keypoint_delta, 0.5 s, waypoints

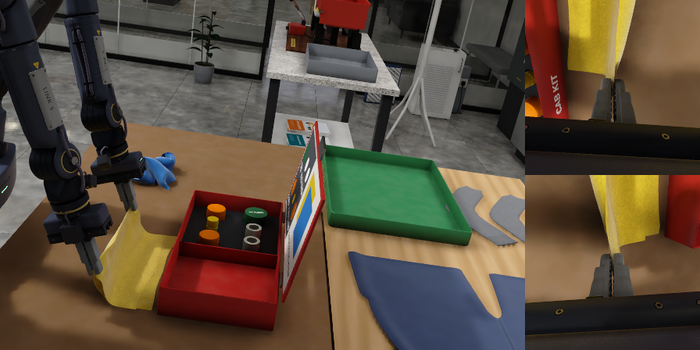R -235 674 1027, 34 94 -2, 94 -34 -6, 2. L -217 673 1296, 34 94 -1, -94 34 7, 3. Base. Camera 1573, 5 39 92, 99 -13 0

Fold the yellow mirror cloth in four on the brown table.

R450537505524492498515492498 L449539505517496499524488499 B500500500
